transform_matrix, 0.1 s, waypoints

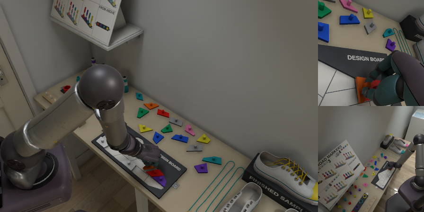R 447 -7 44, 0 0 -100, 98 -18 0, 1, tips 16 35 125, 17 57 126, 6 44 65, -10 42 57, -22 42 52. Camera 208 -582 955, 31 65 -69, 90 -43 1
matrix: 0.184 0.983 0.003 0.447 0.983 -0.184 0.001 -0.007 0.001 0.003 -1.000 0.044; gripper: 0.001; thumb: 0.016 0.035 0.125; index: 0.017 0.057 0.126; middle: 0.006 0.044 0.065; ring: -0.010 0.042 0.057; little: -0.022 0.042 0.052

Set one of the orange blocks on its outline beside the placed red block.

matrix: 0.193 0.981 0.028 0.447 0.981 -0.193 -0.003 -0.009 0.002 0.028 -1.000 0.036; gripper: 0.000; thumb: 0.017 0.043 0.123; index: 0.018 0.048 0.124; ring: -0.011 0.043 0.057; little: -0.021 0.042 0.052
